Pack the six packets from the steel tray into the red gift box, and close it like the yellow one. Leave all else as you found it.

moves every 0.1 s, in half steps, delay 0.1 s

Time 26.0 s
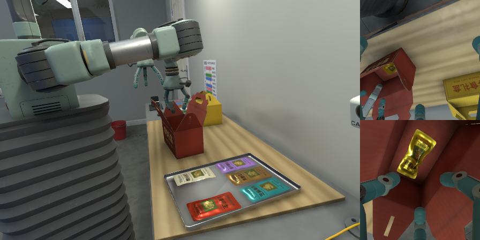C518 R489558465500600500404500473062t500461647i534520646m466520647e501494397 L452536514503600492468509594142t500582647i571459647m429459647e390502545

R526414394500536498500
R529448372500540498500
R530478358498542498500
R532496352498544498500
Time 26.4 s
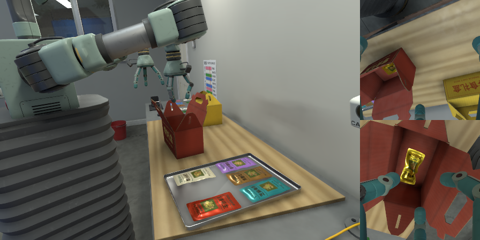C518 R493545449501600500400501493062t500461647i534520646m466520647e502484382 L452536514503600492468509594142t500582647i571459647m429459647e390502545

R530504350498544498500
R530506352498544500500
R530504352498544498500
R530504352498544498500
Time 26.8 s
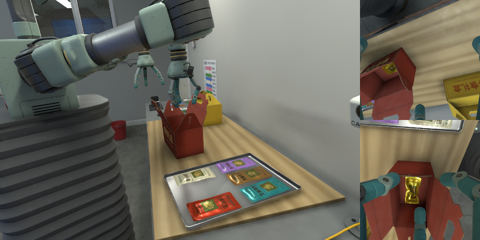C518 R498545425502600499402502517062t500461647i534520646m466520647e502486358 L452536513503600492468509594142t500582647i571459647m429459647e390502545

R530504352498544498500
R528506352498544498500
R528504352498544498500
R528506354498544498500
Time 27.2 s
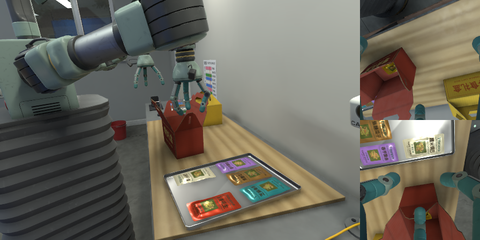C518 R504547401502600498409503541062t500461647i534520646m466520647e496490335 L452536513503600492468509594142t500582647i571459647m429459647e390502545

R528512356498546498500
R528524360498548498500
R525544372498550498500
R520566391498550498500
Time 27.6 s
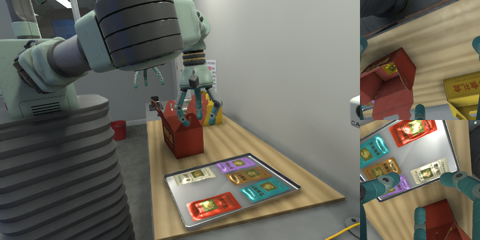C518 R509549378502600497422504563062t500461647i534520646m466520647e485496316 L452536513503600492468509594142t500582647i571459647m429459647e390502545

R513592417498550498500
R509616441498550498500
R504632466498550496500
R501640484498548496500
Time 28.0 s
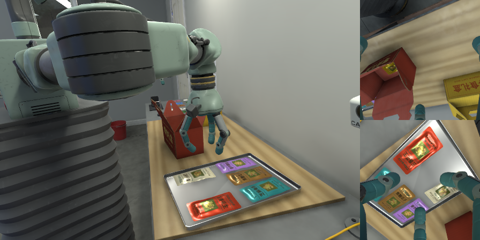C518 R511565365502600495443505582062t500461647i534520646m466520647e477503306 L452536513503600492468508594142t500582647i571459647m429459647e390502545

R498638494498544498500e521516519
R496632498500538498500e528516527
R496606500500532498500e525510525
R494578500500524498500
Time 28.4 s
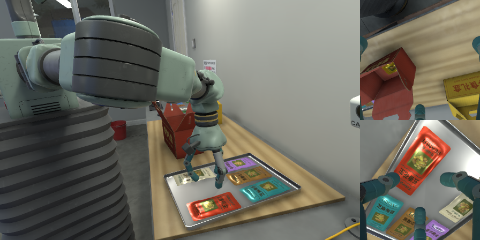C518 R512587363501600493464507593062t500461647i534520646m466520647e479506307 L452536513502600492468508594142t500582647i571459647m429459647e390502545

R496544500
hold
hold
R496498500
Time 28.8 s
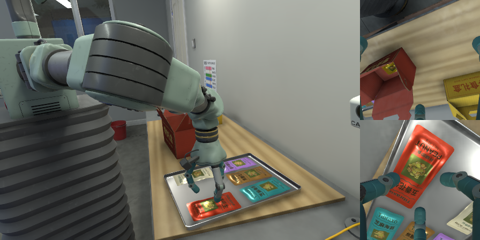C518 R512595363501600493472507596062t500461647i534520646m466520647e481508310 L452536513502600492468508594142t500582647i571459647m429459647e390502545

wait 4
R496496502
hold
hold
R496504504t500493500i506503500m494503500
R496514504502502498500t500492500i507504500m493504500
R496530504
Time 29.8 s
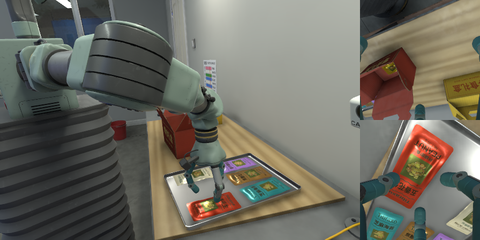C518 R512595363502600493472507596065t500460647i535520646m465520647e481508310 L452536513502600492468508594142t500582647i571459647m429459647e390502545

R498540502
R498538502500502500500
R498530502
R496518502
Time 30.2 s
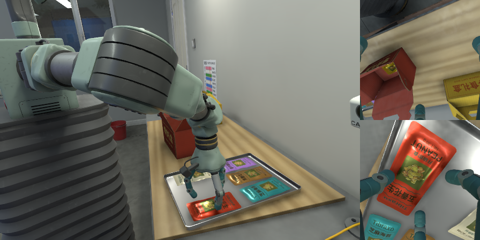C518 R512601364502600494473506596077t500453647i540523646m459523646e482509312 L452536513502600492468508594142t500582647i571459647m429459647e390502545

hold
hold
hold
hold
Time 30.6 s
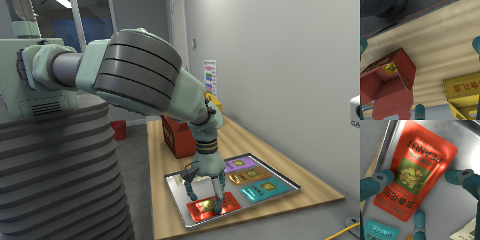C518 R512604364502600494473507596078t500453647i540523646m459523646e483510313 L452536513502600492468508594142t500582647i571459647m429459647e390502545

hold
hold
Rt500501500
Rt500505500i497498500m504498500
Rt500512500i490494500m510494500
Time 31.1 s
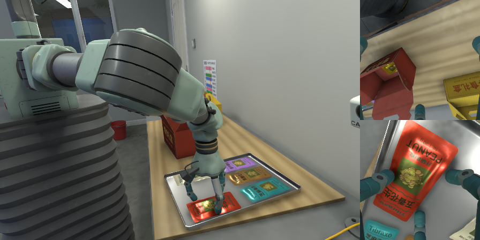C518 R512604364502600494473507596078t500453647i540523646m459523646e483510313 L452536513502600492468508594142t500582647i571459647m429459647e390502545

Rt500512500m510494500
Rt500512500i490494500m510494500
Rt500513500i490494500m510494500
Rt500500499i490494500m511494500
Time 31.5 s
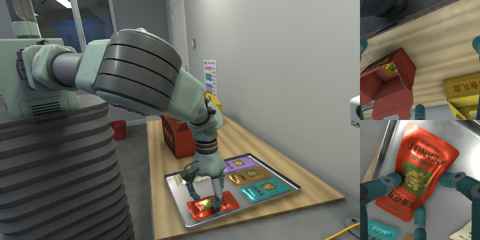C518 R512604364502600494473507596057t500464647i531518647m468519647e483510313 L452536513502600492468508594142t500582647i571459647m429459647e390502545

Ri489493500m511493500
Ri489493500m511492499
Ri489493500m512492499
Rt500501500i488493499m512492499
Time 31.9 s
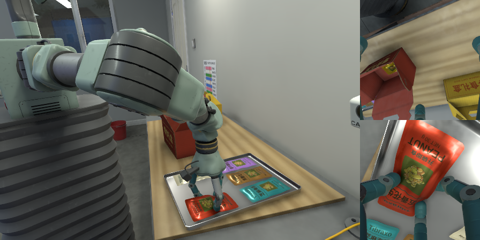C518 R512604364502600494473506596042t500461647i519511647m479513647e483510313 L452536513502600492468508594142t500582647i571459647m429459647e390502545

Rt500501500i494496499m511493499
Ri495497499m505497499
Rt500502500
Rt500506499i494496497m504497497
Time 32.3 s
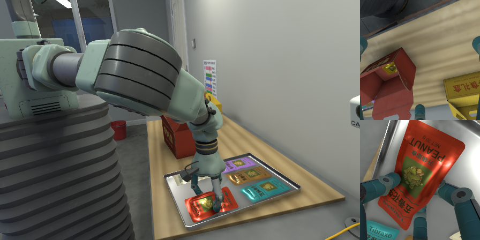C518 R512604364502600494473507596027t500462647i511506647m489507647e483510313 L452536513502600492468508594142t500582647i571459647m429459647e390502545

Rt500509498i491494495m508495495
Rt500510497i490494494m510494494
hold
Rt500505499i493497497m507497497
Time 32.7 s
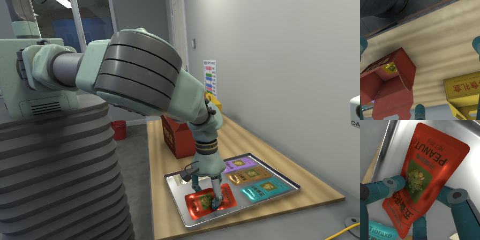C518 R511604364502600494473507596013t500470645i505501643m493503643e483510313 L452536513502600492468508594142t500582647i571459647m429459647e390502545

Rm507497497
Rt500503500
Rt500503500i492497496m508497497
Rt500503500i491497496
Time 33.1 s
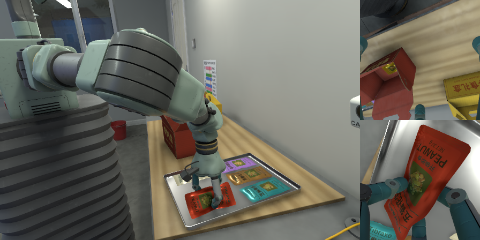C518 R512604364502600494473507596010t500473644i505500644m493502644e483510313 L452536513502600492468508594142t500582647i571459647m429459647e390502545

Rt500503499m509497496
Rt500504499i490497496m510497496
Ri490497495
hold
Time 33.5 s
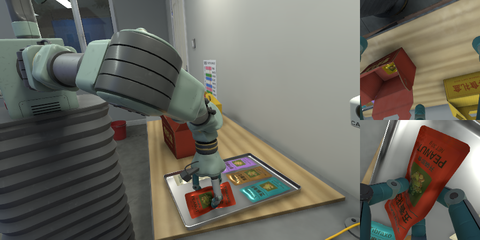C518 R512604364502600494473507596008t500475644i505500645m494501645e483510313 L452536513502600492468508594142t500582647i571459647m429459647e390502545

Rt500503500i489497495m511497495
hold
Rt500504499i488497494
R498490500i489497495
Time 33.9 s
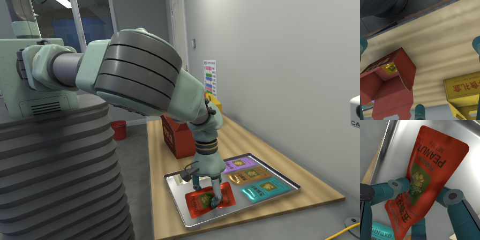C518 R512604364502600494473507596008t500476645i505499646m494500646e483510313 L452536513502600492468508594142t500582647i571459647m429459647e390502545

R498480500t500503499m510497495
R498456504500496500500t500502500m510498496
R496428508500492500500i490498495m509498496
R497400516500484500500
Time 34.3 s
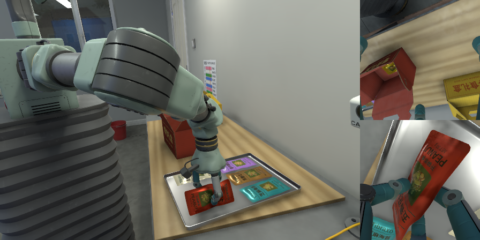C518 R512600364502600494472507596007t500476645i505499646m494500646e483509312 L452536513502600492468508594142t500582647i571459647m429459647e390502545

R495378520500480500500m510498496
R495372524500478500500i490498496
R495376524500478500500
R495398520500482502500
